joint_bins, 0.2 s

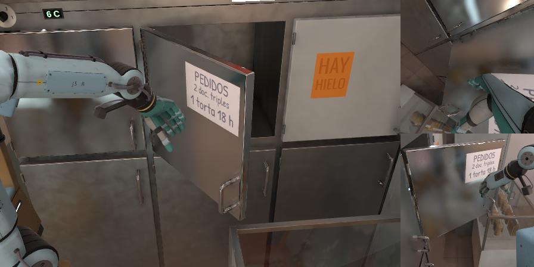R joints -47 -11 -6 123 -1 32 -55, 544 210 1329, 49 -23 -84, 10 97 -21, 96, tips 15 -12 123, 21 106 124, 4 106 125, -13 107 122, -28 104 102. Torso joints 749. Camera 561 -665 1898, 6 84 -54, 100 -8 -2

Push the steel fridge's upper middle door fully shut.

131 123 125 136 137 108 135 255 128 128 128 128 128 128 128 128 128 128 128 128 128 128 128 128
